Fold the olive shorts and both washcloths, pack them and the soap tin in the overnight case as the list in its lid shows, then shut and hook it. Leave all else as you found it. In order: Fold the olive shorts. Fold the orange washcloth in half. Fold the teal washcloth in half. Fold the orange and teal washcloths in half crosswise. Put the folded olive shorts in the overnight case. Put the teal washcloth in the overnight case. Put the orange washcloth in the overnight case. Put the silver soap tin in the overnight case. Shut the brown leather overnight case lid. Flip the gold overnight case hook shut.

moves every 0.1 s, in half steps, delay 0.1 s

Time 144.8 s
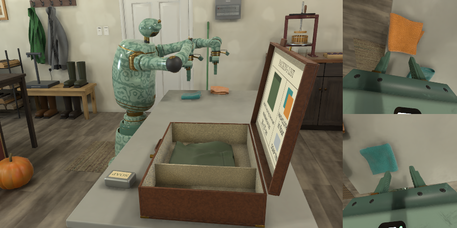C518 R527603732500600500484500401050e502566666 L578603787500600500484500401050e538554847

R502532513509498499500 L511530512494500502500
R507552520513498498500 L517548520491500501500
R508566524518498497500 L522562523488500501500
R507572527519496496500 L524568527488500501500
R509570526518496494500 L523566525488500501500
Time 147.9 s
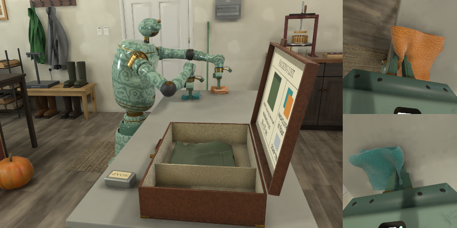C518 R530637740503598521488522403010e493602668 L587635795498599486484486402011e537576854

L500506503
hold
R500506500499500498496
hold
R500504497
R500504497498500501500 L501504502
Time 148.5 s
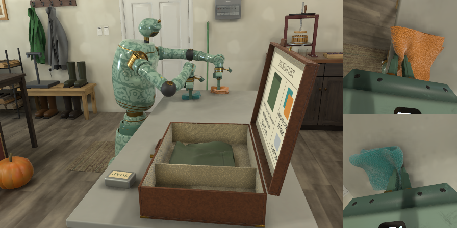C518 R530637740504598521488521403009e493602668 L587635795498599486484486402011e537576855

hold
hold
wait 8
R501492502498500501500 L499492498
R501476504496502501500 L496478495503498500500
R501458509491502501500 L496460491504498499500
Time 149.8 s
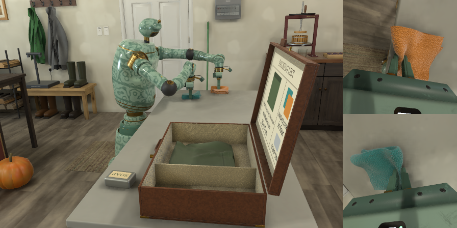C518 R530635741503598520487520403009e495600668 L587633795498599487485487402011e538575854

R499444513491502501496 L495444486504500499492
R499438513491502501500 L495438486504500499500
R503438510492504503500 L496440488504500499500
R505440511492506503500 L494442492504498499500
R507440510492508503500 L493442498504494499500
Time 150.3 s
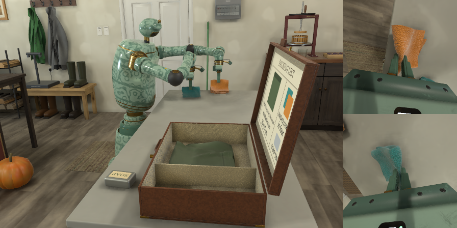C518 R531619744502599512484512402009e505583672 L585618792499600491485491402010e538565851

R511438509491514501500 L491442504506486501500
R514440505490518503500 L490442510506478501500
R515440504491520504500e518438521 L491442514507474500500
R518442504492522503500 L490442517507472500500
R521446505491522501500 L489446518506472501500
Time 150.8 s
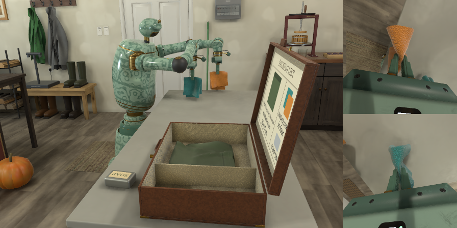C518 R535603745500600504468504405008e511566678 L583602794500600497505496400010e537555852

R522450506493522500500 L490450520506472501500
R525460507497524500500 L491458521504472499500
R528468507502526496500 L491464519502474499500
R530474508502528493500 L491472519499474498500
R533478508502528493500 L491478519499472498500
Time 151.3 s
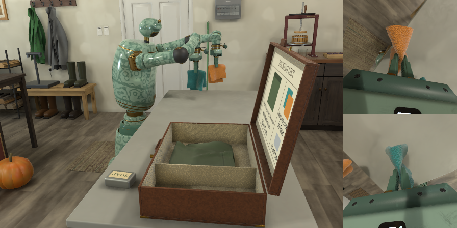C518 R543592747503600501447503415008e512554683 L580592800502600499530498405010e535549856

R534482510502528493500 L493480520498472497500
R534482510502530493500 L494480519498472497500
R534482510504530495500 L493480520496474498500
R534480510504528495500 L493480520496474498500
R534480510502528493500 L493482520498472497500
